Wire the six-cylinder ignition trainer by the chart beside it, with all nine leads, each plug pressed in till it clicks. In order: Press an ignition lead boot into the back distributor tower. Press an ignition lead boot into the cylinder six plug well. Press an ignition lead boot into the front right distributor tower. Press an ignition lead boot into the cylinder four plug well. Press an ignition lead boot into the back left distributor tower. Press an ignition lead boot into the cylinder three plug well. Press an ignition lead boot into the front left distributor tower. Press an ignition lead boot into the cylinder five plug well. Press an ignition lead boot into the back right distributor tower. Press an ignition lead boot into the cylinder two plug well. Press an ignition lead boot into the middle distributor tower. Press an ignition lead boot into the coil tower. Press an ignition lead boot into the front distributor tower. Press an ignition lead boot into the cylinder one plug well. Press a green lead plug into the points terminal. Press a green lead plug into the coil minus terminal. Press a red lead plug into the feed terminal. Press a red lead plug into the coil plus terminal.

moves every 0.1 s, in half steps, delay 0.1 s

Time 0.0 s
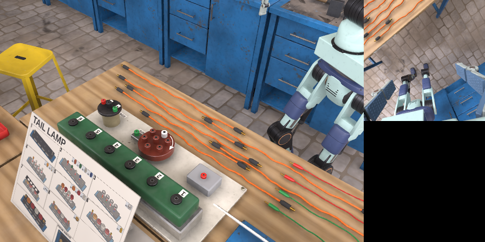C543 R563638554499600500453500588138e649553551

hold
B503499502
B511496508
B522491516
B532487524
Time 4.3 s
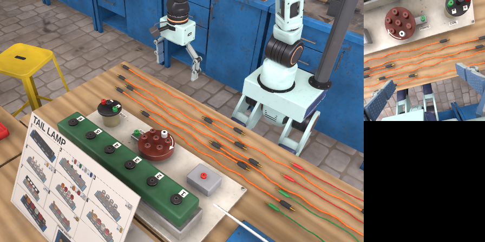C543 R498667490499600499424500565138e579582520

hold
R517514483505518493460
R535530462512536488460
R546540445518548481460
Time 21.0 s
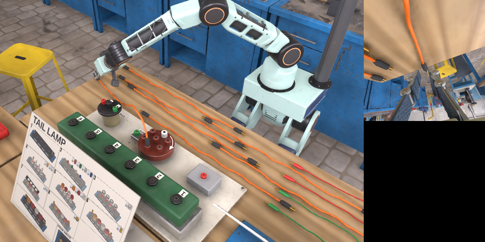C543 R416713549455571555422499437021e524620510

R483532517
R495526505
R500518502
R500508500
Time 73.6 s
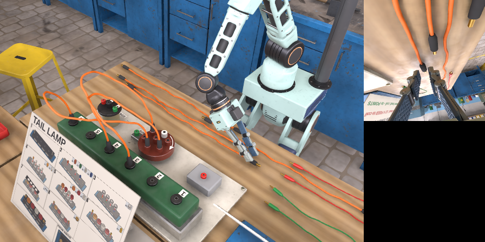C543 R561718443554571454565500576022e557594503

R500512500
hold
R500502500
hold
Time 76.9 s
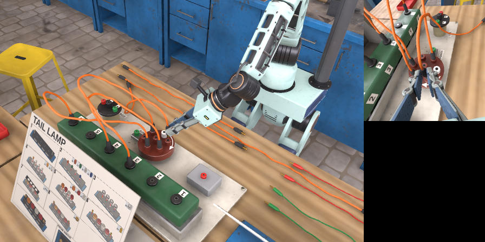C543 R496692447431571512518501598014e582588496

hold
hold
R500510500
R500520500502500500500
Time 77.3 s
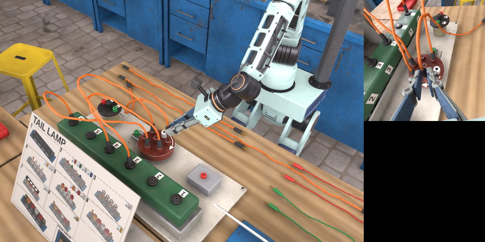C543 R496693447430571512518501598014e582588495

R498518500
R500512500
R500512502
R500516502
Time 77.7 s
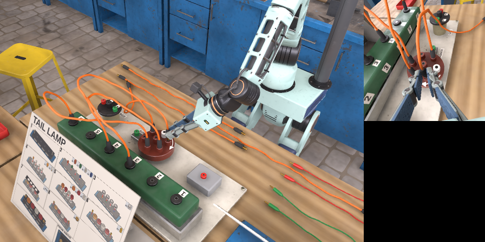C543 R496696447430570513518500598014e582589493

R500512500
hold
R500504500500500500500
hold
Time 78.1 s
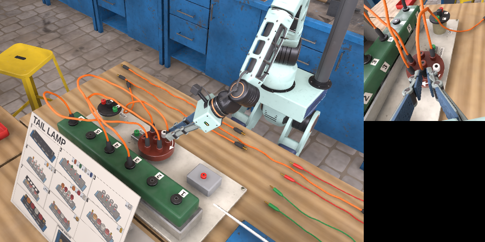C543 R496698447430570513518501598014e581590492

hold
R500514500
R500526500
R500528500
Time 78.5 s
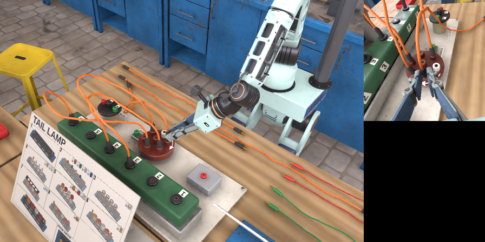C543 R496699447429570513518501598014e581590491

R500528500
R500522500
hold
R500508500
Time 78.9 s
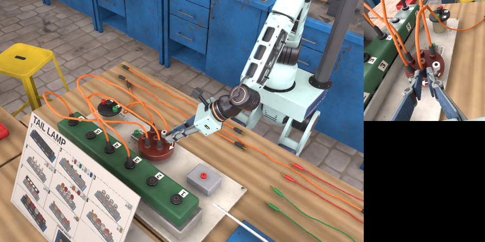C543 R496700447428569513518501598014e581591489

R500498500
R500496500
hold
hold
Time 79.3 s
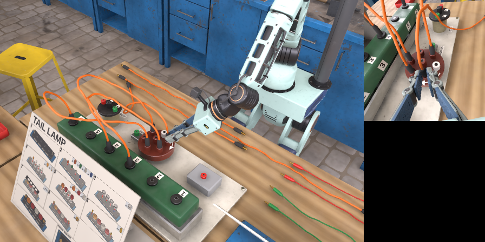C543 R496700447430570513518501598014e581591490

R502496500500500500515
R502496500500500500507
hold
hold
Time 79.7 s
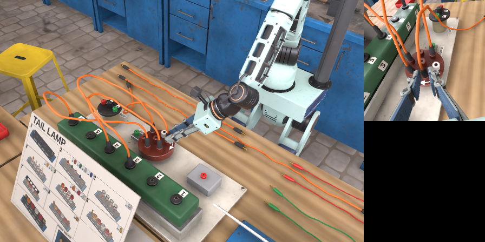C543 R496700447430570513518501598021e581591491

R509490497
R525472496
R531448506509494496500
R524424527526486490500
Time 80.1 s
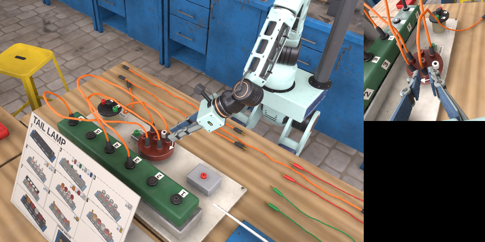C543 R499696447430570513518500598021e583589493

R501416549540480483500
R478422563547474476500
R459438570549472474500
R450452574547472474500
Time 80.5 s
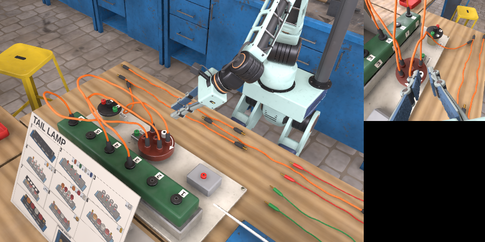C543 R497677460438574524495466594021e584584507

R447470578546472472500
R444486583546470470500
R444504583544470467500
R443516581543470467500
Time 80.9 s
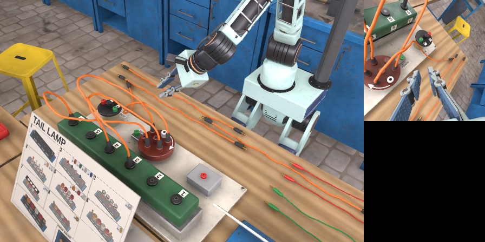C543 R486673475447577535470444577021e580584508

R445526578541470465500
R446534576539468462500
R446542576538468460500
R448546574536468460500
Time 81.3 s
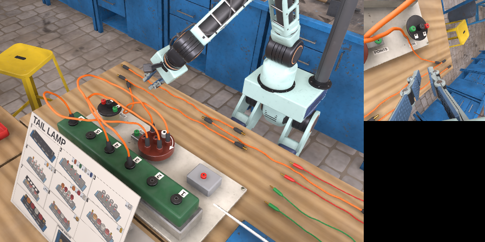C543 R474679492459578548438438547021e570588504

R448548572532468457500
R449550570530468457500
R449554570529468454500
R451554566526470456500
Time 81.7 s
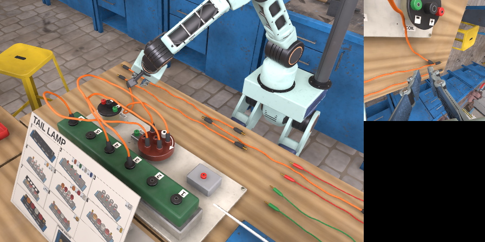C543 R463690508472576558412455516021e555596501

R454558565525470454500
R458564562523470451500
R466564553518474458500
R479558539511482472500
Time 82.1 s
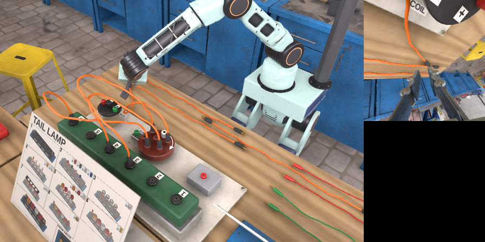C543 R453703521485573567401488490021e538609500

R490538523507490485500
R497516508
R500502502500498500500
hold
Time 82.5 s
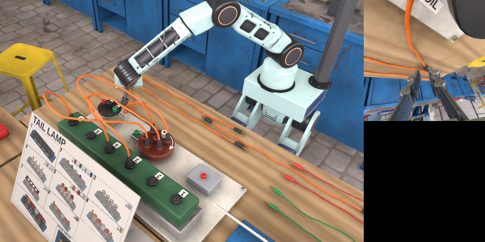C543 R451710526488571569401499484021e531616500

R500500500
R494506521500492500500
R487514559500480500500
R486522579500476500500
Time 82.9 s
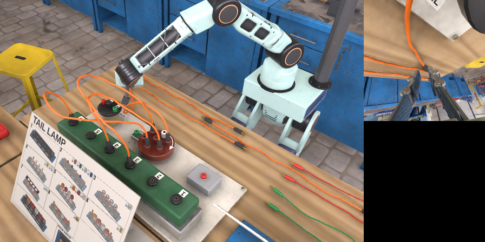C543 R449712532483571569403499477021e532614503

R487530561500482500500
R492532535500488500500
R496524513
R499512504
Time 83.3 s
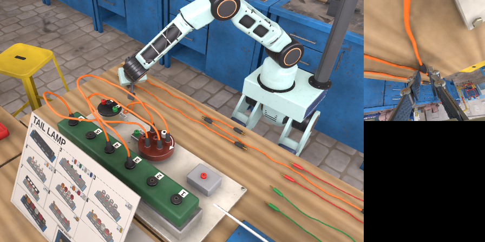C543 R447718541477571567405499467021e531613506

hold
hold
hold
hold
